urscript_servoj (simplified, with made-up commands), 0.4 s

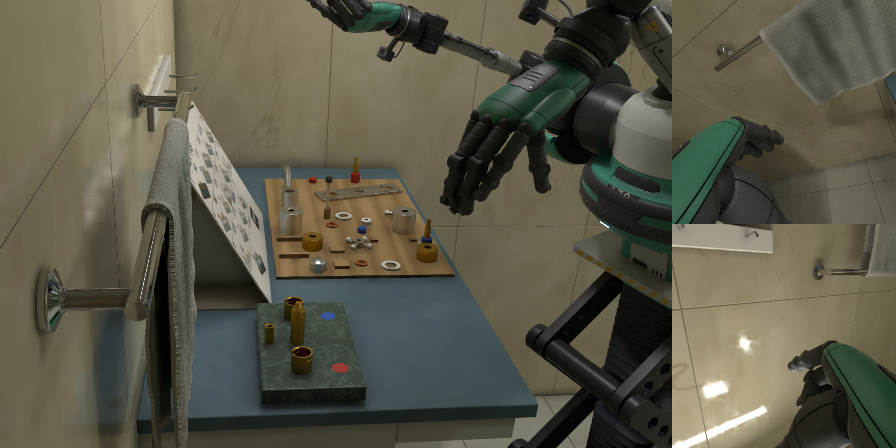R joints 107 124 -75 135 8 -15 -48, 427 -483 529, 59 -43 68, 79 49 -37, 72, tips 15 -12 123, 15 106 124, 6 43 75, -10 40 66, -21 39 59. L joints 99 40 -46 93 62 -108 37, 560 206 402, 0 0 -100, -100 0 0, 96, tips 15 12 123, 21 -106 124, 4 -106 125, -13 -107 122, -28 -104 102. Torso joints 212. Base. Camera 1053 780 669, -43 -81 -39, -89 45 5
right: servoj([1.8697, 2.1594, -1.3074, 2.3589, 0.1323, -0.2591, -0.8417])
right: rq_move(64)
right: set_thumb([0.015, -0.012, 0.123])
right: set_index([0.015, 0.106, 0.124])
right: set_middle([0.006, 0.043, 0.075])
right: set_ring([-0.010, 0.040, 0.066])
right: set_little([-0.021, 0.039, 0.059])
left: servoj([1.7352, 0.6976, -0.7996, 1.6165, 1.0848, -1.8800, 0.6508])
left: rq_move(0)
left: set_thumb([0.015, 0.012, 0.123])
left: set_index([0.021, -0.106, 0.124])
left: set_middle([0.004, -0.106, 0.125])
left: set_ring([-0.013, -0.107, 0.122])
left: set_little([-0.028, -0.104, 0.102])
set_torso([0.212])
set_base([0.000, 0.000, 0.0000])

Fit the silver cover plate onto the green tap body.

right: servoj([1.8648, 2.2283, -1.3815, 2.1414, 0.6899, -0.6491, -0.7377])
right: rq_move(65)
right: set_index([0.016, 0.106, 0.124])
right: set_middle([0.006, 0.043, 0.074])
right: set_ring([-0.010, 0.040, 0.067])
left: servoj([1.7395, 0.6963, -0.7991, 1.6147, 1.0847, -1.8824, 0.6500])
set_torso([0.211])
set_base([0.000, 0.000, 0.0003])
